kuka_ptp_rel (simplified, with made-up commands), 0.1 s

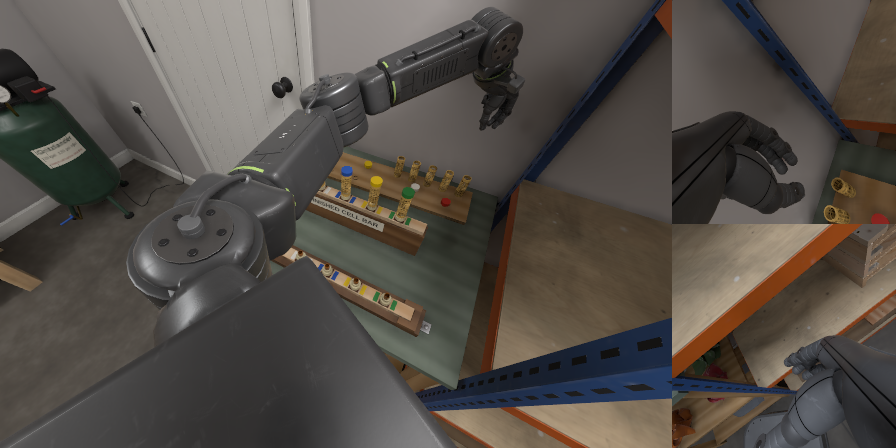R joints 111 126 -132 125 -76 56 -141, 262 -325 107, -14 86 -48, 76 -22 -61, 81, tips 13 -10 103, 18 89 104, 3 90 105, -11 90 102, -24 88 86. L joints 84 38 -66 60 70 -69 9, 697 289 267, 0 -1 -100, -98 17 0, 16, tips 13 -25 105, 20 -54 105, 6 -54 106, -8 -34 55, -18 -32 50. Torso joints 792. Base. Head 53 53. Camera 93 67 594, 36 48 -80, 80 -60 0

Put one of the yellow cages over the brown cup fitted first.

R: PTP_REL {A1 -0.46, A2 0.47, A3 0.41, A4 1.07, A5 -0.62, A6 -0.15, A7 0.62}
L: PTP_REL {A1 -0.22, A2 0.84, A3 0.23, A4 0.78, A5 0.29, A6 0.04, A7 -0.07}
L: GRIP(16.1)
SET_base({forward 5.3, left -11.4, turn_left 0.49})
